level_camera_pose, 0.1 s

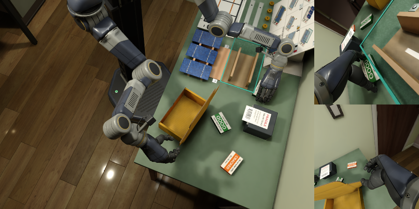R 54 910 212, 61 70 38, 40 14 -90, 28, tips 15 25 124, 21 68 126, 4 68 125, -12 69 122, -28 71 109. L 516 1149 542, 16 98 -10, 52 1 85, 96, tips 15 12 123, 21 -106 124, 4 -106 125, -13 -107 122, -28 -104 102. Base. Camera 1967, 0 93 38, 100 1 0
R513727303561570538540514410028t500500500i500500500m500500500r500500500l500500500 L629787385516598490552501585096t500500500i500500500m500500500r500500500l500500500 B500500500

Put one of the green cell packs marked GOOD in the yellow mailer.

Ri500499500 L629788385516598489552501585096
